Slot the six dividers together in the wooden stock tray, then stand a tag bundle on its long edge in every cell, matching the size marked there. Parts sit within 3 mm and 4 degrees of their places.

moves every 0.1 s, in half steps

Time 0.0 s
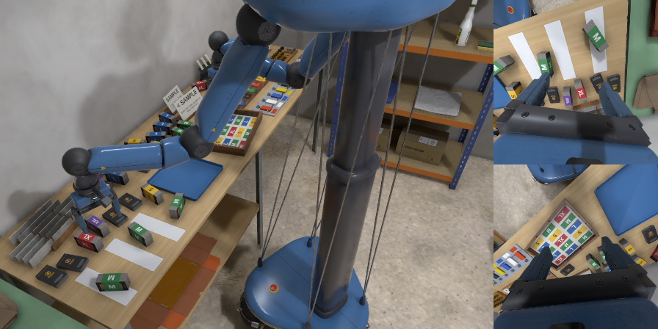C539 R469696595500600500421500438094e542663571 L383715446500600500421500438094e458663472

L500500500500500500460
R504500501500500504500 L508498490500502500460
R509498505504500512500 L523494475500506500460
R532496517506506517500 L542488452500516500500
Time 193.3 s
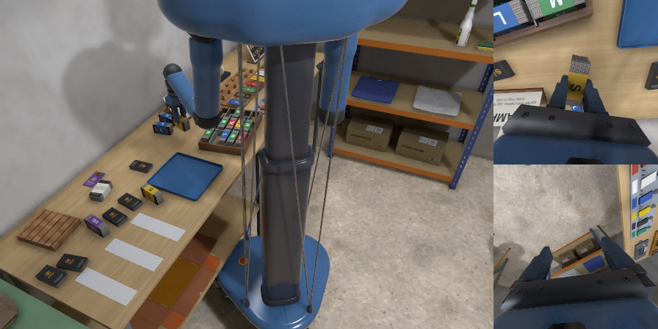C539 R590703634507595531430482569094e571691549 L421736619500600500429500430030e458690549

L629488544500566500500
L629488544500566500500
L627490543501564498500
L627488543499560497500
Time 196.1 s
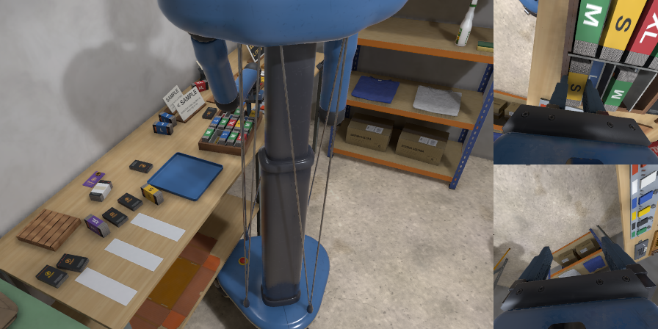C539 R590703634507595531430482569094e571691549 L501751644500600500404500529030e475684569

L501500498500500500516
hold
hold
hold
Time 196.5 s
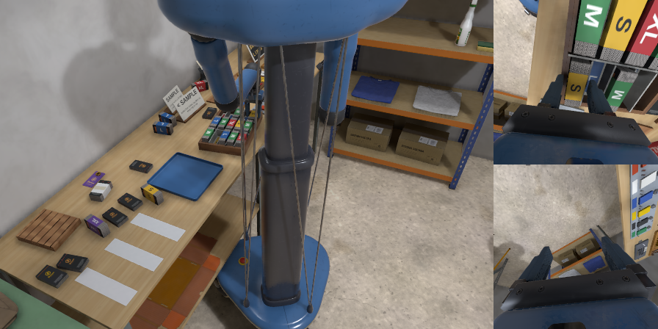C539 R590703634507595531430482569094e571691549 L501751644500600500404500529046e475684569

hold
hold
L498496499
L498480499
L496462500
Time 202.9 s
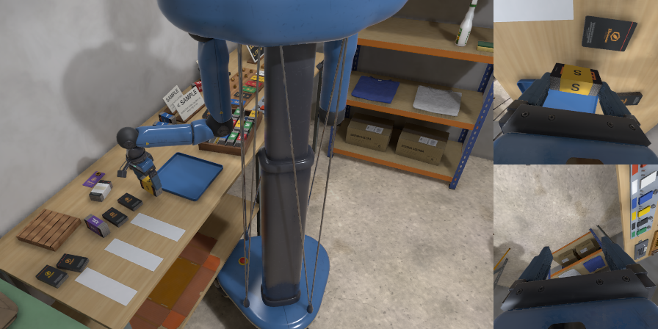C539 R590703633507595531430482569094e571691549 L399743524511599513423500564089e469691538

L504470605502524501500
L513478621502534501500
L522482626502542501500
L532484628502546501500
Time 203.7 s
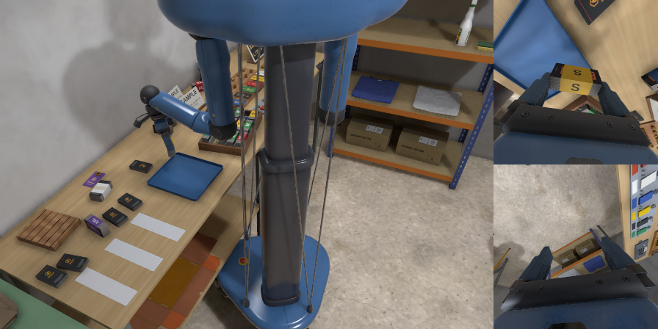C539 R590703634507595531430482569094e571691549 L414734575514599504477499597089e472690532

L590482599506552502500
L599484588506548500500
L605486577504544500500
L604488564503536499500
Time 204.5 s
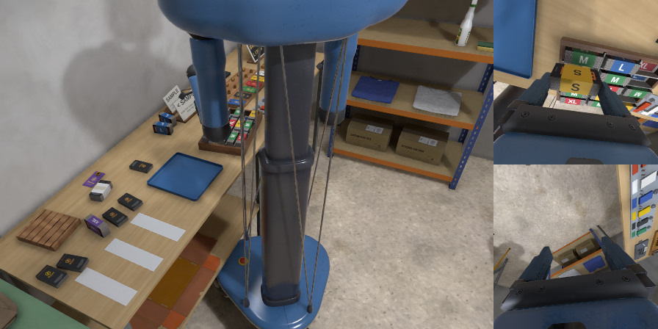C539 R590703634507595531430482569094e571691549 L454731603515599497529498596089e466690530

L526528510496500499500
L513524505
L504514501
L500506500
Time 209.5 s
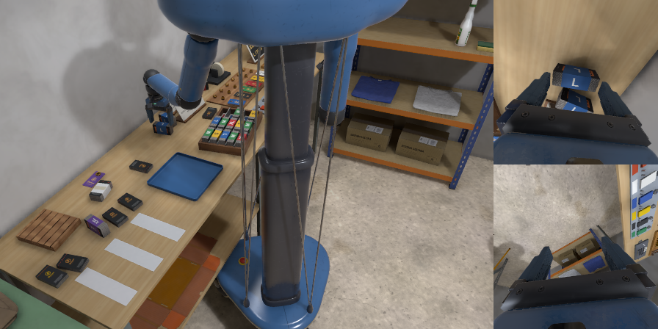C539 R590703634507595531430482569094e571691549 L391750634500600500405500530092e439680570

L500522500500502500500
L499520502
L500514500
L500508500
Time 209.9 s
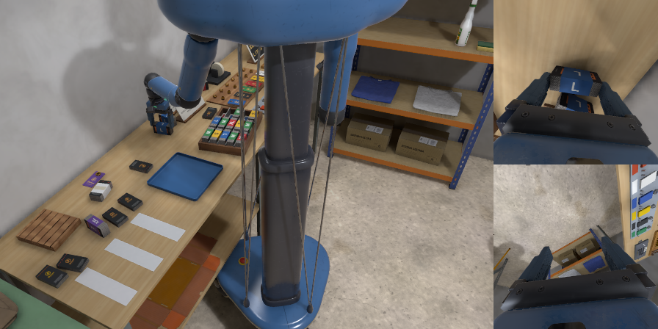C539 R590703634507595531430482569094e571691549 L391754634500600500405500531092e438680571

hold
hold
L500498500500500500489
hold
hold
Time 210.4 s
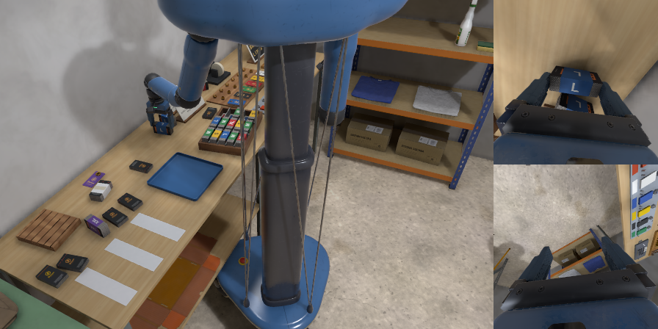C539 R590703634507595531430482569094e571691549 L391754634500600500405500531090e438680571

hold
hold
hold
L500480500500500500490
L504458500
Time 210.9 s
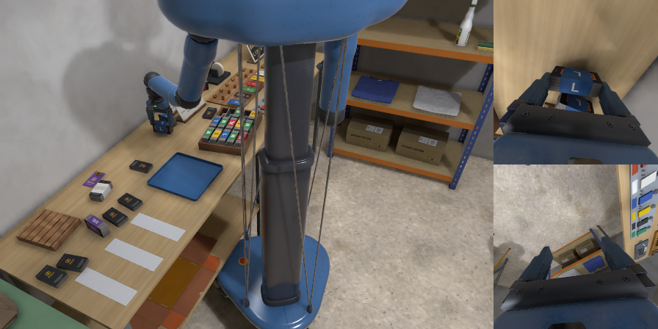C539 R590703634507595531430482569094e571691549 L391751634500600500405500531089e439680571

L523446496500506500500
L551442490500514500500
L588446489500534500500
L617458492500554500500
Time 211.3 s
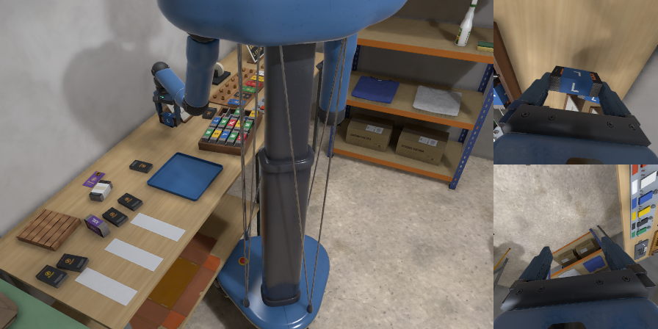C539 R590703634507595531430482569094e571691550 L406739632500600500413500548089e446684565

L629470499500572500500
L630480508498582499500
L626484517498586499500
L621484526499588497500
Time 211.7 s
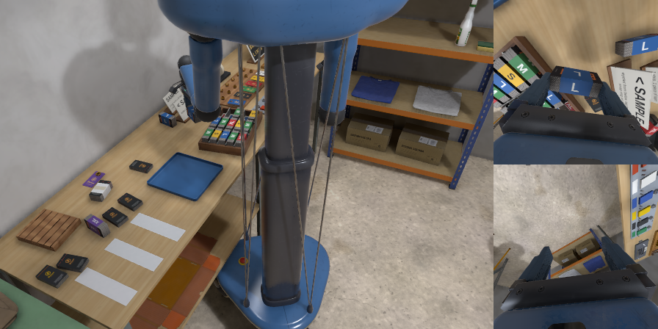C539 R590703634507595531430482569094e571691549 L434734634499600500457500590089e457688559

L621484536501588498500
L621484547501584498500
L613486552500574500500
L602488557500560500500
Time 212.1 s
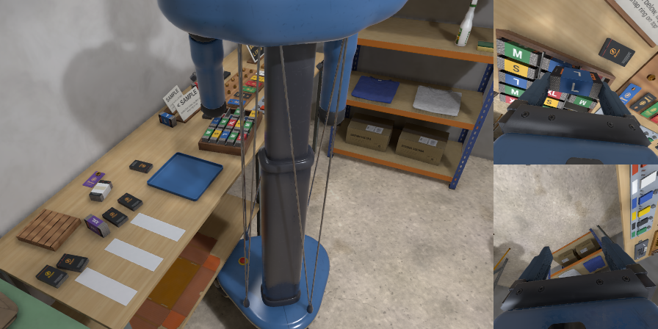C539 R590703634507595531430482569094e571691550 L456731642499600500509500600089e462686564

L584498554501538498500
L567510548501520498500
L545522533501510498500
L524528520
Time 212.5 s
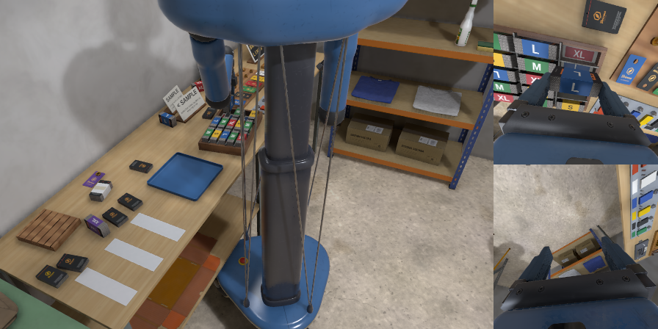C539 R590703634507595531430482569094e571691549 L471734652500600500529500596089e467683573

L511524511
L504514501
L500506500
hold
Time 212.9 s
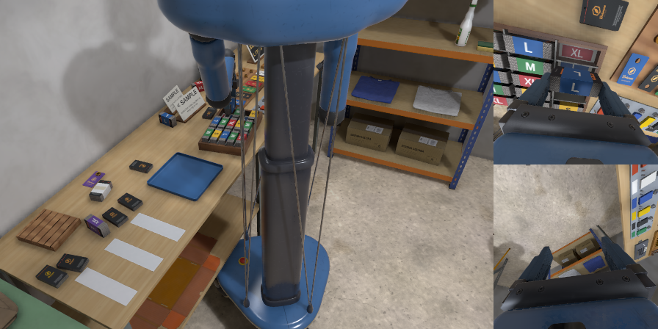C539 R590703634507595531430482569094e571691549 L473737654500600500529500596089e467683574

hold
hold
L499508497
L499518497
L499528497
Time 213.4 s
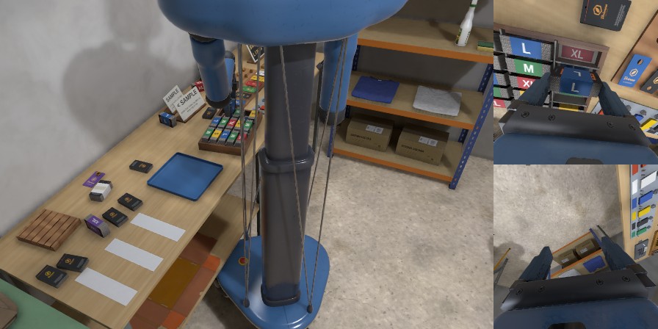C539 R590703634507595531430482569094e571691549 L473740653500600500529500596089e467683574

L500534500
L499530502
L500520504
L501518503
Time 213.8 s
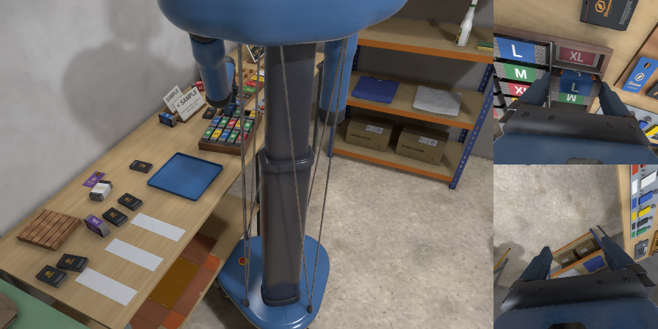C539 R590703634507595531430482569094e571691549 L473746654500600500529500596089e467683574

L500520500
L501518498
L499514497
L500508496
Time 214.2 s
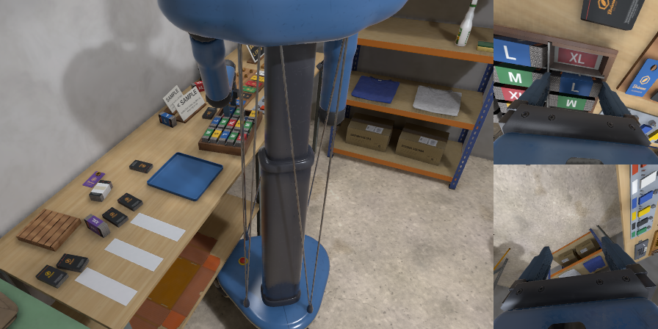C539 R590703634507595531430482569094e571691549 L473751653500600500529500596089e467682574

hold
L500500500
L500500500
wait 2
L500500500500500500510
L500500500500500500503
L500496500
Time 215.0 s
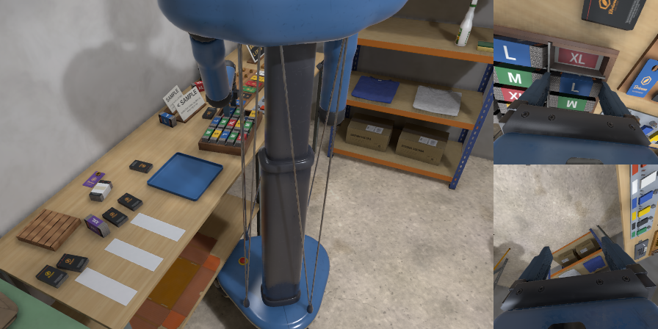C539 R590703634507595531430482569094e571691549 L473751653500600500529500596089e467682574

L500488500
L501476498
L501464498
L487456499500498500500
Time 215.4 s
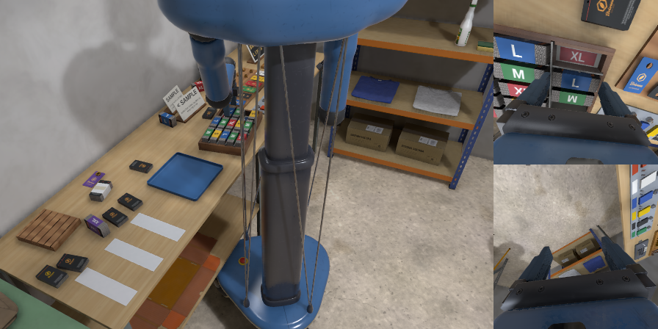C539 R590703634507595531430482569094e571691549 L473746653500600500529500596092e467683574

L464450499500492500500
L432456497500478500500
L400470498500460500500
L379482498498444499500
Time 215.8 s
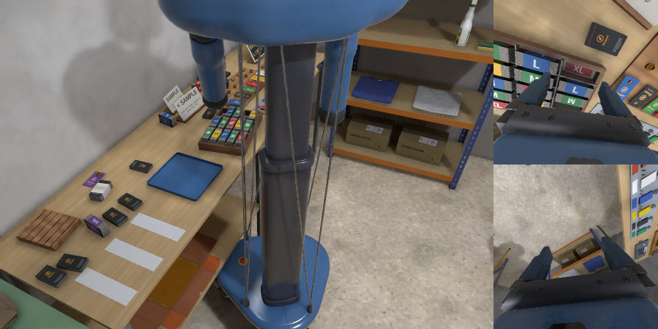C539 R590703634507595531430482569094e571691549 L459737653500600501512499599092e462683573

L370488499498430499500
L366494497499420502500
L366496497499418502500
L368498496499422502500
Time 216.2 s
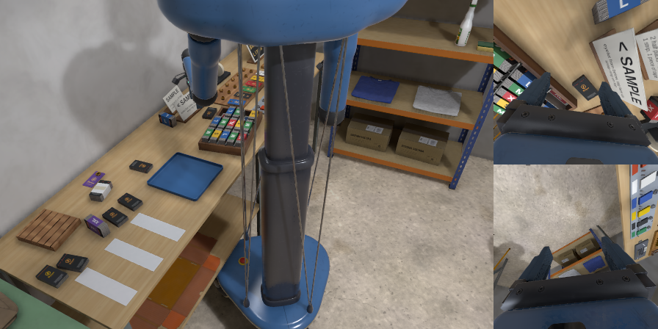C539 R590703634507595531430482569094e571691549 L429735653501600500455501589092e452680577

L368498498499428502500
L374502498501442503500
L387512497501462503500
L415526497500480500500
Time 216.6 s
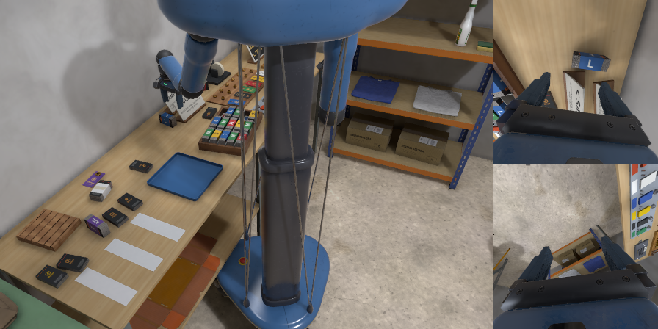C539 R590703634507595531430482569094e571691549 L404736653500600500423500564092e440674582

L449538499500492500500
L476542501
L491540501
L500532500
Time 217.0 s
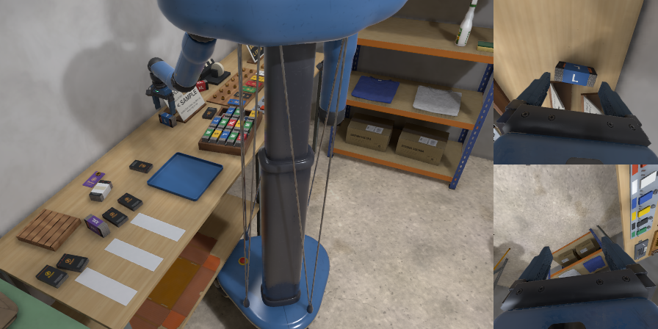C539 R590703634507595531430482569094e571691549 L394745652501600500419501559092e434670586

L502518501
L502508501
hold
hold
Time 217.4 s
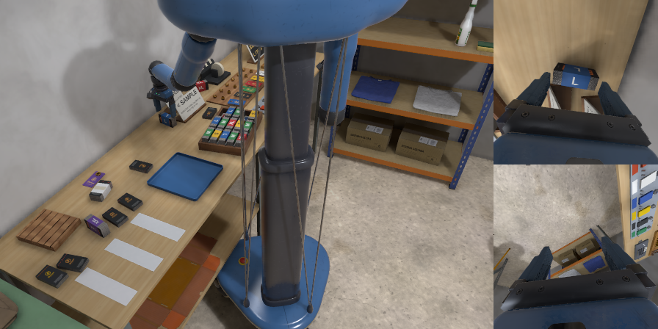C539 R590703634507595531430482569094e571691549 L394748653500600500419500559092e434670586

hold
L501506498
L501514498500502500500
L502520501
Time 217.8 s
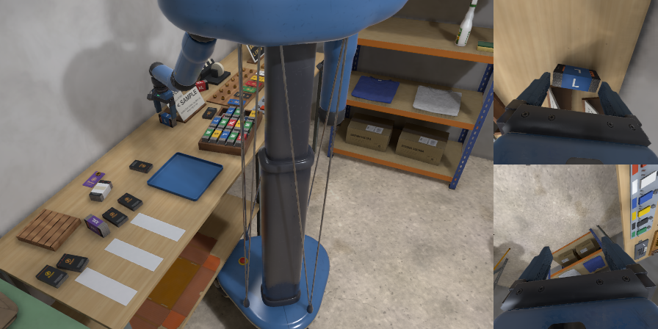C539 R590703634507595531430482569094e571691549 L394750652500600500420500559092e434669587

L502522501
L500518500
L500512500
hold
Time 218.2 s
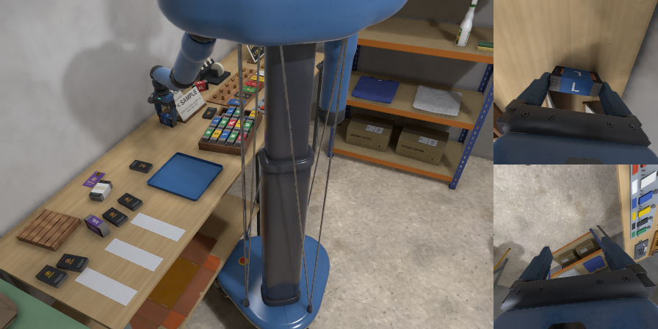C539 R590703634507595531430482569094e571691549 L394754653500600500420500560092e433668588

hold
L500500500500500500489
hold
hold
hold
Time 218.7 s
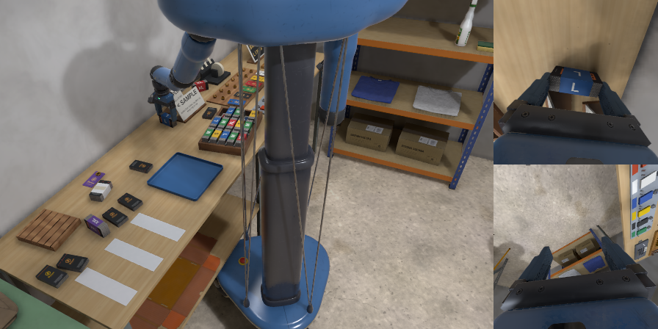C539 R590703634507595531430482569094e571691549 L394754653500600500420500560089e433667588

hold
hold
L501486498500500500490
L501472498
L504456495
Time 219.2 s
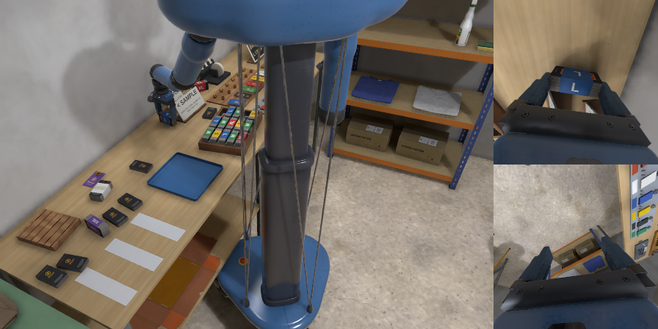C539 R590703634507595531430482569094e571691549 L394751652500600500420500560089e434669587

L513444488500502500500
L528440477500506500500
L543438465500510500500
L558438456500518500500
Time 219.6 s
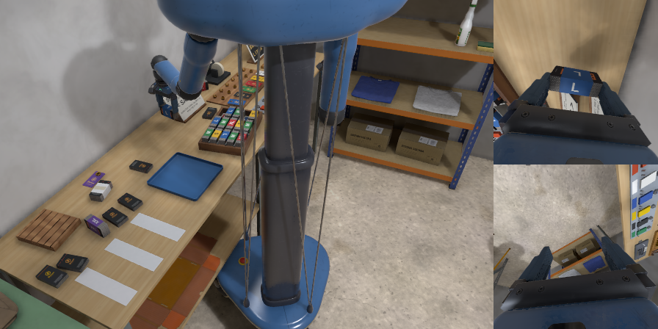C539 R590703634507595531430482569094e571691549 L400738648500600500422499563089e440677578

L571438450498524499500
L579442451498528499500
L584450455498534499500
L593472459498540499500
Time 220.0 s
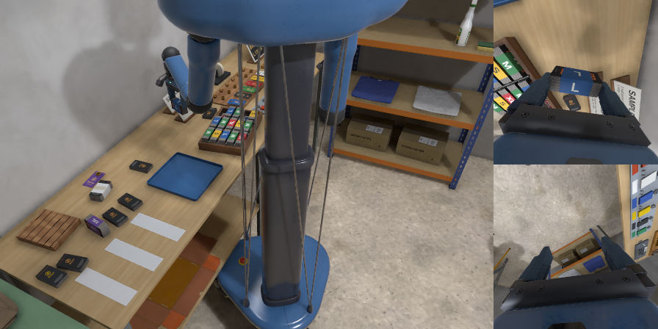C539 R590703634507595531430482569094e571691550 L417725637499600500438499578089e450684566

L604494463498546499500
L619504471499554497500
L629508482501558498500
L634510498500558500500
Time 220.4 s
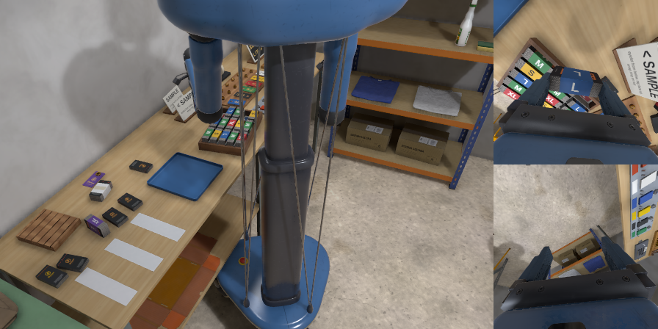C539 R590703634507595531430482569094e571691550 L442725630500600500472500596089e460689556

L632510513500558500500
L630508529499554497500
L625510542499548497500
L612510550501540498500
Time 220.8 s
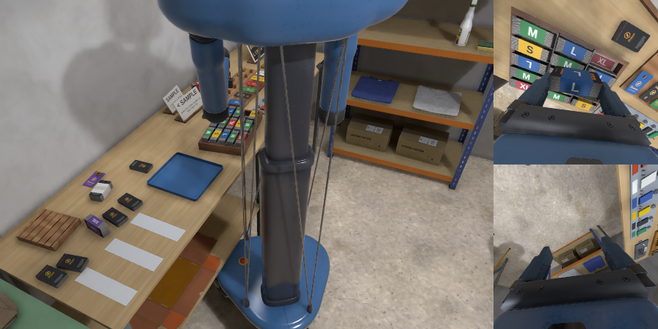C539 R590703634507595531430482569094e571691549 L470727635499600500513501599089e466688558

L598512551501532498500
L580518548501520498500
L561526541
L540530529502502501500
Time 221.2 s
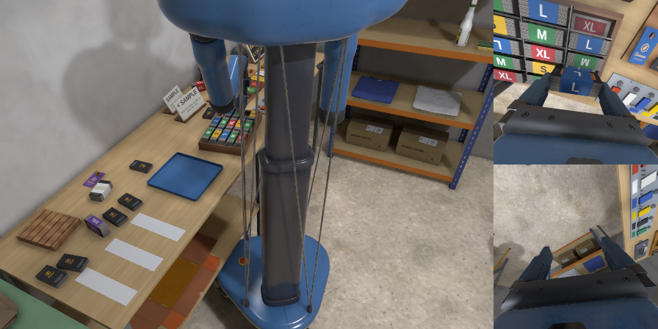C539 R590703634507595531430482569094e571691549 L488732645500600499528501596089e471685568

L523530518
L510524508501500498500
L501516503
L500506500
